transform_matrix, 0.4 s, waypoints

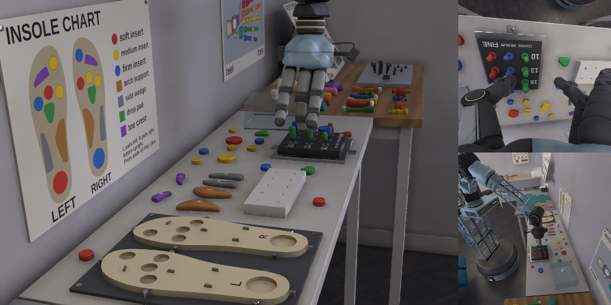R 777 -176 885, -5 12 -99, -37 92 13, 76, tips 0 -50 175, 30 122 159, 0 50 178, -30 124 157. Base. Camera 154 814 1210, 61 -72 -32, -77 -64 -3
matrix: -0.929 -0.366 -0.051 0.777 -0.370 0.921 0.122 -0.176 0.002 0.132 -0.991 0.885; gripper: 0.076; thumb: 0.000 -0.050 0.175; index: 0.030 0.122 0.159; middle: 0.000 0.050 0.178; ring: -0.030 0.124 0.157
base: 0.000 0.000 0.000

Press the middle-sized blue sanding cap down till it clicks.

matrix: -0.929 -0.366 -0.057 0.776 -0.371 0.920 0.130 -0.175 0.004 0.141 -0.990 0.867; gripper: 0.081; thumb: 0.000 -0.054 0.176; index: 0.030 0.125 0.156; middle: 0.000 0.051 0.178
